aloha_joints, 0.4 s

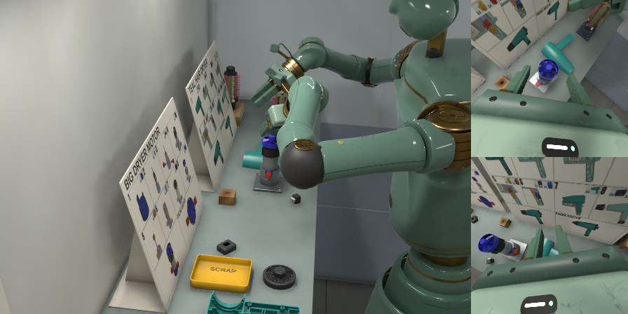R joints 42 61 -22 130 -143 76 0, 540 -245 178, 69 38 -61, 48 -88 0, 24. L joints 99 29 -84 125 -138 70 22, 464 -46 182, 35 -61 -71, -87 -50 1, 73. Torso joints 225. Base. Camera 384 1412 851, 11 -88 -46, -99 -14 3
[1.728, 0.513, -1.467, 2.174, -2.401, 1.217, 0.388, 0.66, 0.739, 1.070, -0.379, 2.276, -2.504, 1.330, 0.005, 0.22, 0.225, 0.000, 0.000, 0.000]

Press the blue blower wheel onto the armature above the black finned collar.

[1.842, 0.597, -1.358, 2.243, -2.225, 1.297, 0.331, 0.69, 0.739, 1.069, -0.379, 2.275, -2.504, 1.330, 0.005, 0.22, 0.225, 0.000, 0.000, 0.000]
